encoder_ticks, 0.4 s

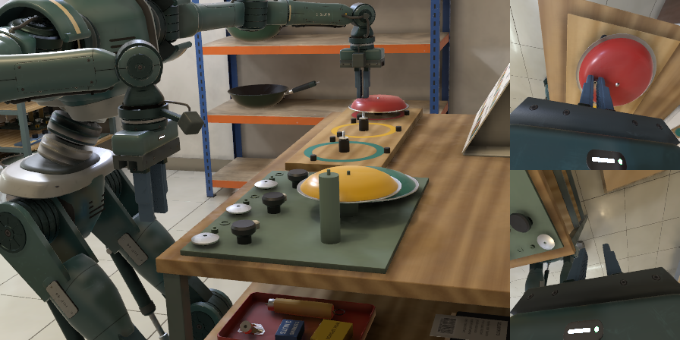R joints 69 87 -68 119 -91 91 -148, 351 -399 114, 1 -1 -100, -1 -100 1, 29. L joints 87 73 -94 43 -85 84 -122, 406 687 77, 0 -1 -100, 100 -2 0, 7. Torso joints 326. Base. Camera 872 -1310 461, -35 89 -28, 93 35 -6
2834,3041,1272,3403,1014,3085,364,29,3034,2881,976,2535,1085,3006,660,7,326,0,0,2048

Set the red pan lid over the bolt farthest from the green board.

2834,3041,1272,3403,1014,3085,364,29,3016,2880,975,2535,1095,2989,659,0,326,0,0,2048
